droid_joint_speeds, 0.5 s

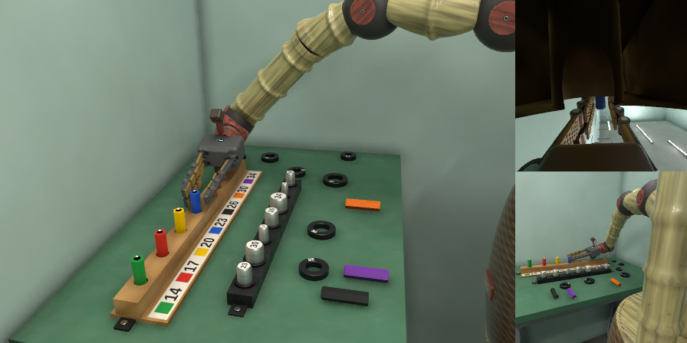R joints 19 65 12 57 68 94 43, 750 26 867, 0 97 -23, -100 0 1, 28. Torso joints 165. Camera 419 789 1268, 24 -88 -40, -97 -25 -3

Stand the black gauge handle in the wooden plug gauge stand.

[0.02, -0.17, 0.00, 0.10, -0.09, 0.03, -0.02, 0.73, 0.000]
